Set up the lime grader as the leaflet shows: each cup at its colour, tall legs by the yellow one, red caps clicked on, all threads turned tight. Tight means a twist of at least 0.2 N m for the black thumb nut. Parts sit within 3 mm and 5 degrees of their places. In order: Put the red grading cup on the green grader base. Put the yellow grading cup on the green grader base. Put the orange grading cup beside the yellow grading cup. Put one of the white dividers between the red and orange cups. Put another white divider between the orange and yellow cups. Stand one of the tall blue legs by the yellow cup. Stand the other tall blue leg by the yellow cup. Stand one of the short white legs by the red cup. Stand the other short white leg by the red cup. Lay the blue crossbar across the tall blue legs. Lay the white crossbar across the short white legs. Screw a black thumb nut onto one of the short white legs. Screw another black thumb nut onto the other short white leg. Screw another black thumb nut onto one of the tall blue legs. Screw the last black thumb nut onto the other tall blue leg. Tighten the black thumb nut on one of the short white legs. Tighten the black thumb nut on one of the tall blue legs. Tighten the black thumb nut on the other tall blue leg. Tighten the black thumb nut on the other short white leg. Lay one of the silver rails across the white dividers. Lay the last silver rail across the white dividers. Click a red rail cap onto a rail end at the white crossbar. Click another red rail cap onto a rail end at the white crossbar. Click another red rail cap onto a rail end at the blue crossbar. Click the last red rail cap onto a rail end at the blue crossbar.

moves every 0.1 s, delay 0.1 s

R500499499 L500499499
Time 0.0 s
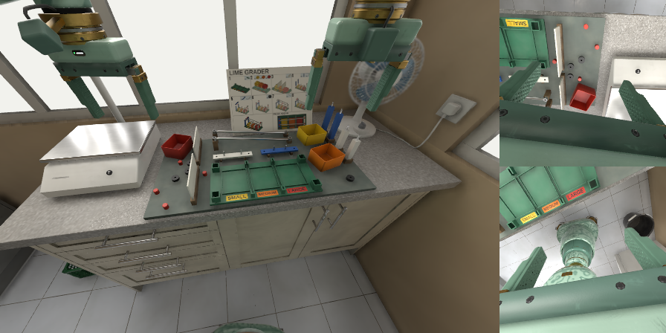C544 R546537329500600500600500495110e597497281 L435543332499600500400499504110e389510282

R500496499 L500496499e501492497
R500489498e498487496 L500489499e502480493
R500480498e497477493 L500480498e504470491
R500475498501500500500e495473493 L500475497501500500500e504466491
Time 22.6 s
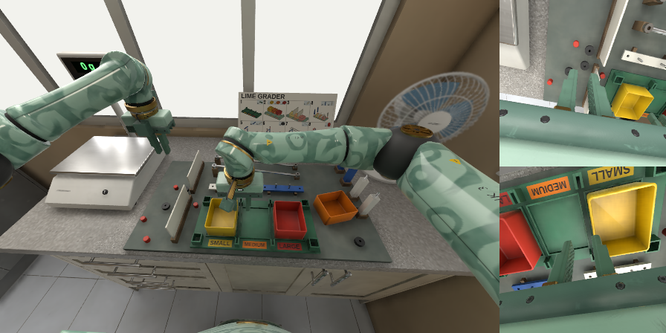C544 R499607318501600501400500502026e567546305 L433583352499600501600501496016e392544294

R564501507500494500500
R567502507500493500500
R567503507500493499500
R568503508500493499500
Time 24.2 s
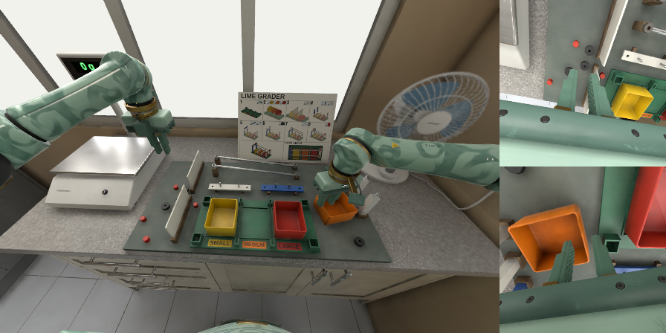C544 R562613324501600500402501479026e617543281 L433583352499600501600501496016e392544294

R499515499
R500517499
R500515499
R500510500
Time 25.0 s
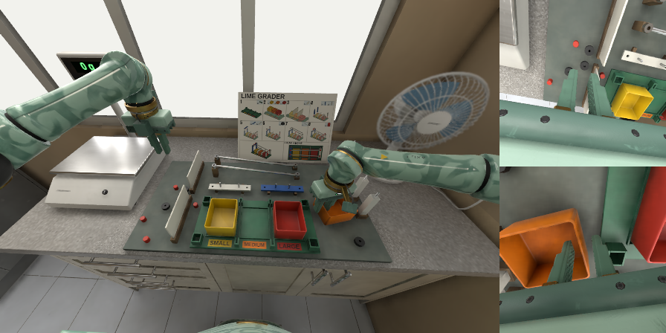C544 R561622324501600500402501479026e616547282 L433583352499600501600501496016e392544294

R500500500
R500500500
hold
hold
R500490500
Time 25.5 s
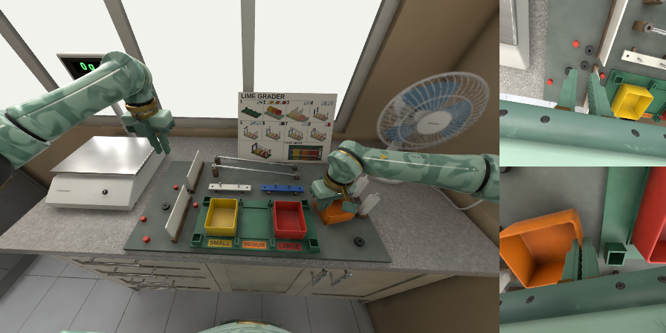C544 R561622324501600500402501479002e616547282 L433583352499600501600501496016e392544294

R500479499500499500500
R497464498500498500500
R492454496500495500500
R479458492500486499500
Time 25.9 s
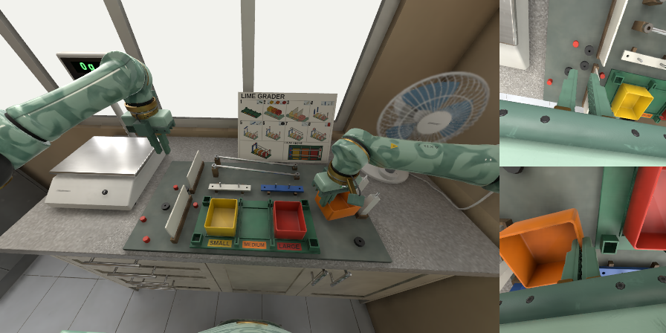C544 R560611324501600500403501477002e617543282 L433583352499600501600501496016e392544294

R464469486499475499500
R451480481499467500500
R444488478499462500500
R441491477500460500500
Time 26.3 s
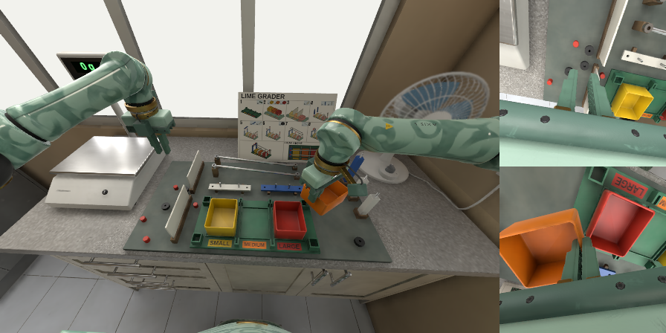C544 R544599318501600500418501442002e610535287 L433583352499600501600501496016e392544294

R441492477500460501500
R441492477499460501500
R443494477499461501500
R453505481500468501500
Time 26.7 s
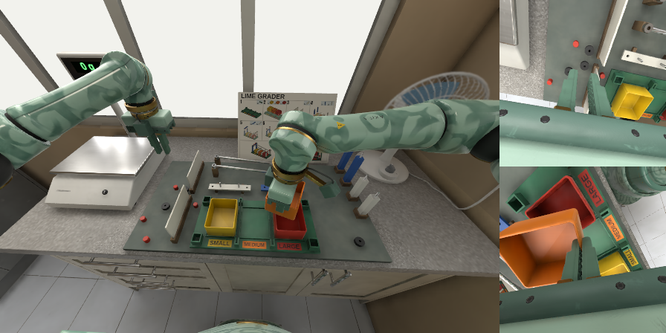C544 R519596309502600500465500406002e591531298 L433583352499600501600501496016e392544294

R464519486500476501500
R480535493500487501500
R491544497500494501500
R498537499
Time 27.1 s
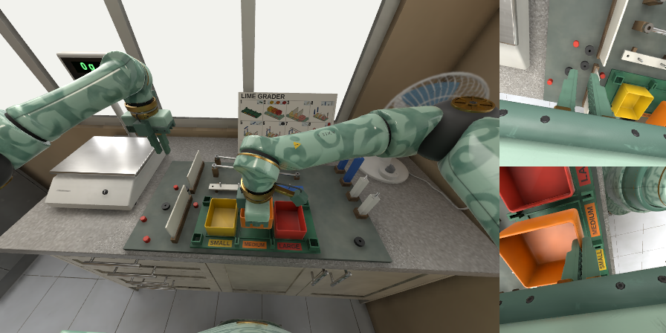C544 R506606304502600500494500400002e576534303 L433583352499600501600501496016e392544294

R500524500
R500511500
R500504499
hold
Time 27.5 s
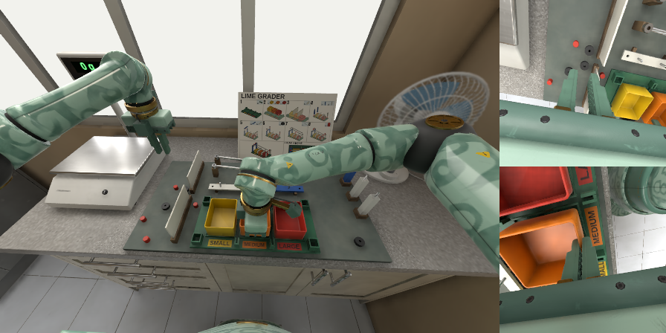C544 R506615304501600500495500400002e575541304 L433583352499600501600501496016e392544294

hold
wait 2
R500501501
R500503502
R500505501
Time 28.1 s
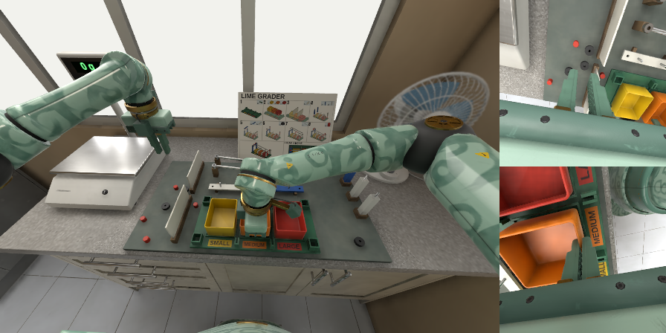C544 R506616304501600500495500400002e575541304 L433583352499600501600501496016e392544294

R500506500
R500506499
R500506499
hold
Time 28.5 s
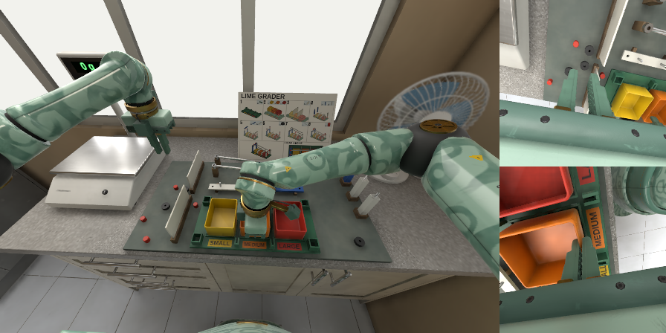C544 R506618304501600500495500400002e574543304 L433583352499600501600501496016e392544294

hold
R501500499
hold
R501500499500500500514
hold
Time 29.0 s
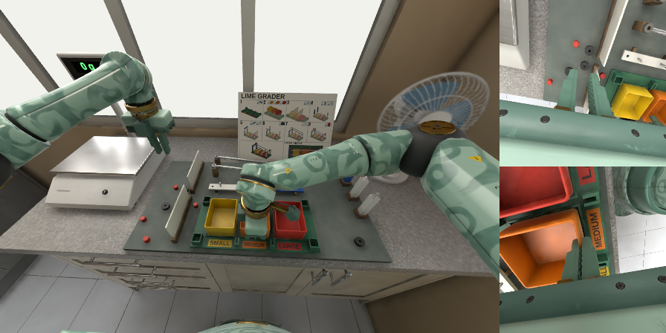C544 R506619304501600500495500400007e574543304 L433583352499600501600501496016e392544294

R500500500
hold
R500498499 L501500500499500500510
R500491499 L504506505
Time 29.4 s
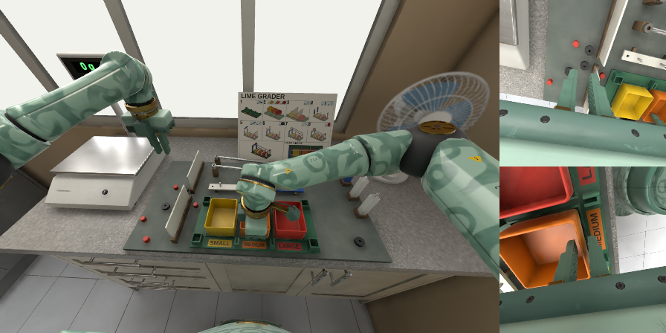C544 R506619304501600500495500400016e575543304 L433583352499600501600501496016e392544294

R501481500 L509513512500500500500
R506472500 L516524522
R514467499 L521532530
R531472498 L524536534
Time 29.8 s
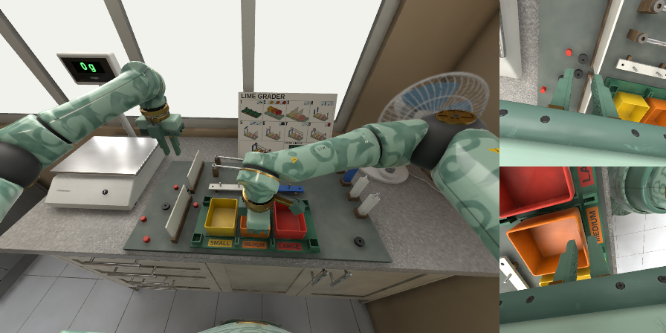C544 R508610304501600500495500400016e576539304 L437591359499600500600501496026e398547298

R547477497 L523535532
R556481497 L518525524
R559482496 L511516515
R560482496 L505507507
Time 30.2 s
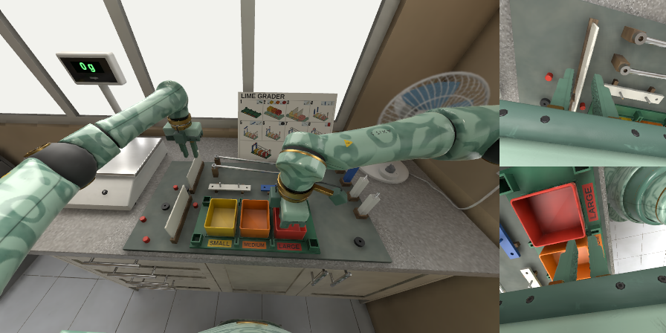C544 R527600303500600500495500400016e594531297 L445603370498600499600502495026e414554305

R559482496
R560482497
R560483497
R561482497
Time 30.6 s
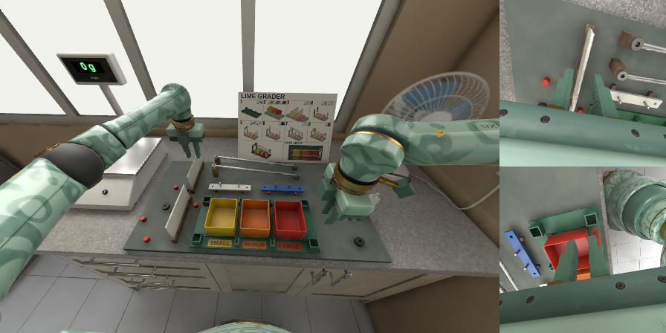C544 R552593302500600500495500400016e617526280 L446605371498600500600502495026e417555306

R559482497
R556483497
R550485497
R537490498
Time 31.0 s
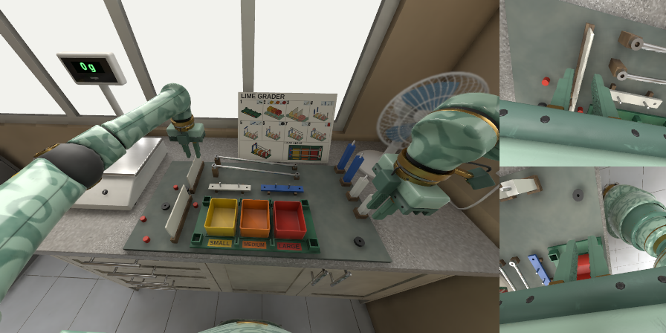C544 R576586300499600500495500400016e632527258 L446605372498600500600502495026e417555306

R523494499
R512497500 L499500500
hold
hold
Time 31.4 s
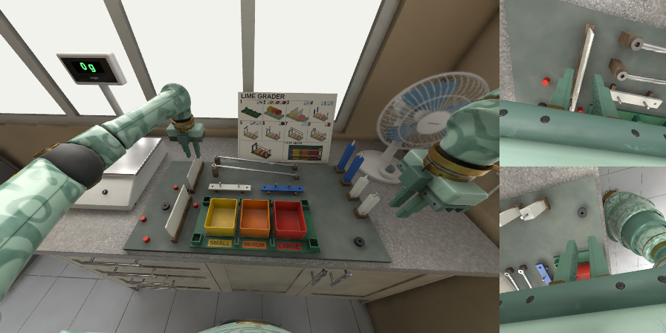C544 R585583300500600499495499400016e635529249 L446605372498600500600502495026e417555306

hold
L500505499
L500510499
L500516499
L500519499
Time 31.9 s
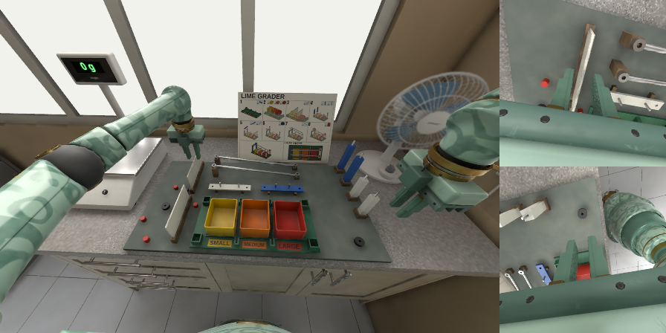C544 R585583300500600499495499400016e635529249 L446607371498600500600502496026e417556306

L500516499
L499510500500499499500
L499505500
L500501499500500500500
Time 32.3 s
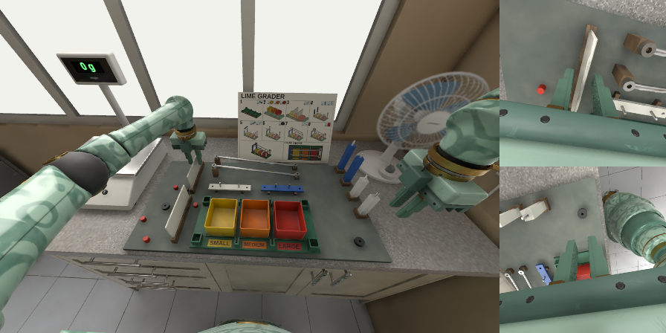C544 R585583300500600499495499400016e635529249 L446613371499600500600501496026e418559305

hold
hold
hold
L499500500500500500474
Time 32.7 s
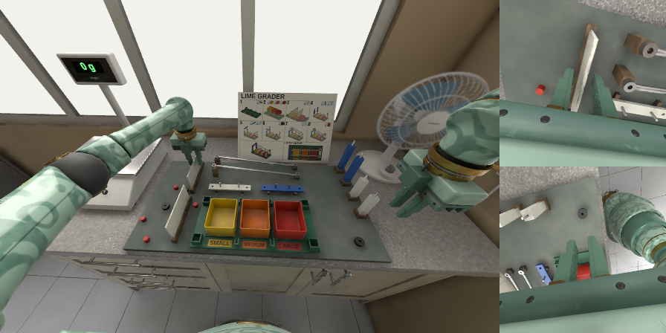C544 R585583300500600499495499400016e635529249 L446614371499600500600501496026e418560305

hold
hold
hold
hold
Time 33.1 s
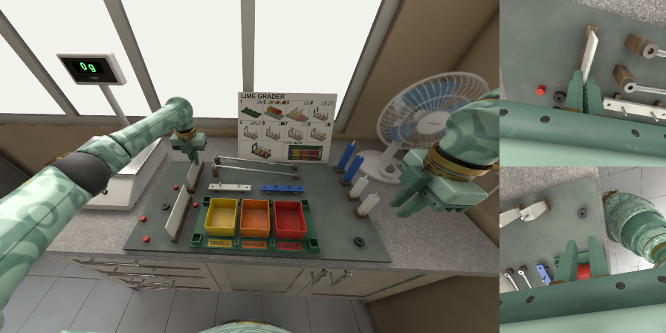C544 R585583300500600499495499400016e635529249 L446614371499600500600501496003e418560305

hold
L500494500
L500487500
L500475499
L502466497
L511460491
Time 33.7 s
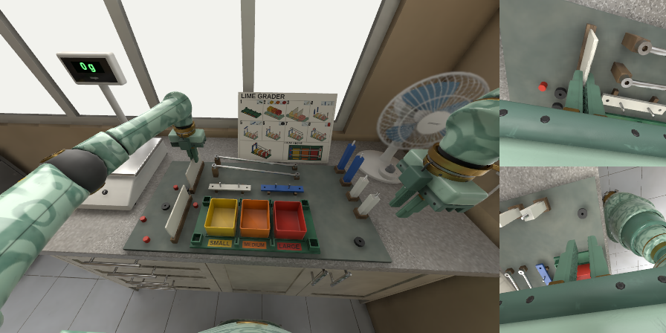C544 R585583300500600499495499400016e635529249 L446609371499600500600501496003e417557305

L522462484
L535474474
L546486466
L551494462
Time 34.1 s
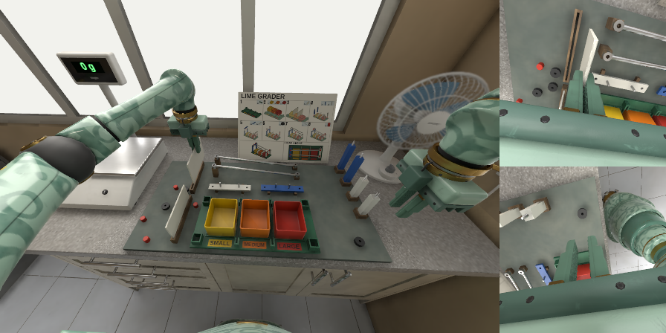C544 R585583300500600499495499400016e635529249 L455594365499600501600501496003e415551306

L552496461
L553497461
L553496461
L553496461
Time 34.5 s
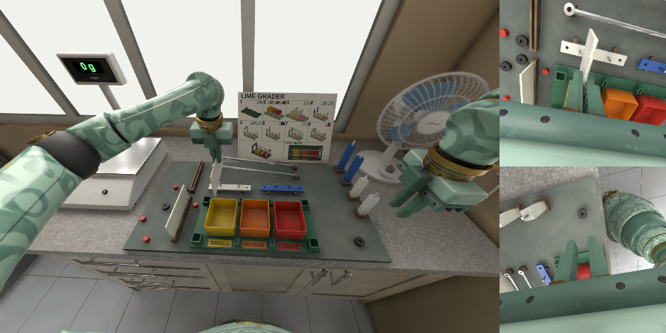C544 R585583300500600499495499400016e635529249 L476592350499600501600501496003e419549307

L552496461
L553496461
L552497462
L547500465
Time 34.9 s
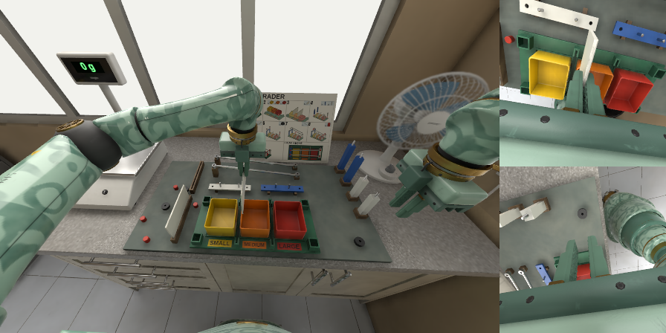C544 R585583300500600499495499400016e635529249 L499591334499600501600501496003e432545310

L540505469
L527519480
L515531489
L506530496
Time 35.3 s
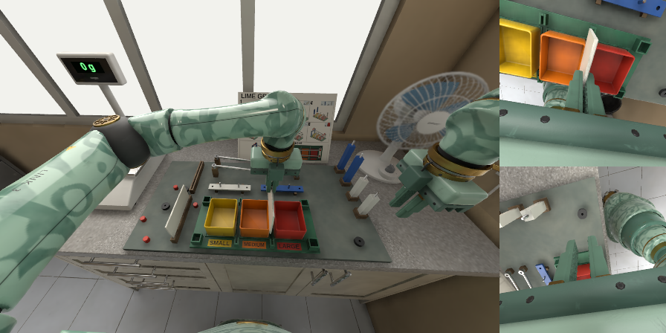C544 R585583300500600499495499400016e635529249 L515594322499600501600501496003e445545311

L501522499
L499511500
hold
hold
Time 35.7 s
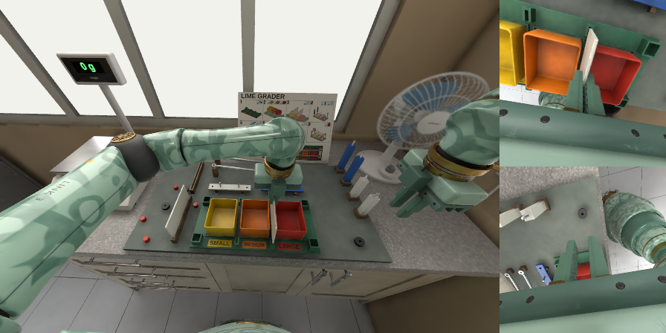C544 R585583300500600499495499400016e635529249 L517604321499600501600501496003e446553310

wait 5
L499501500
L500503500
L500506499
L500508499
